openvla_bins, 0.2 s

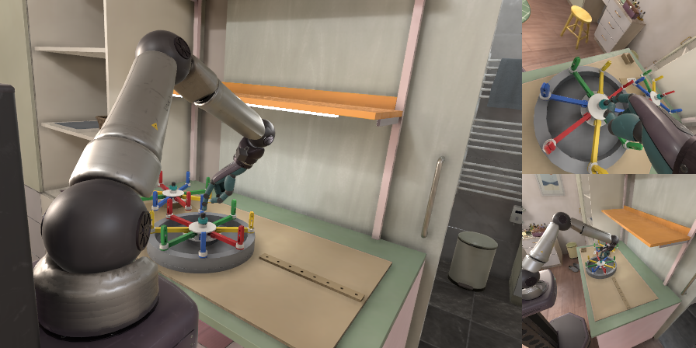R -100 94 966, 6 97 24, -97 0 25, 0, tips 33 78 94, 29 110 122, 6 40 64, -10 37 59, -22 38 55. Base. Camera 483, 8 -96 -26

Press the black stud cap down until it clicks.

128 133 129 128 128 128 0 128 128 128 128 128 128 128 128 128 128 128 128 128 129 127 128 128 128
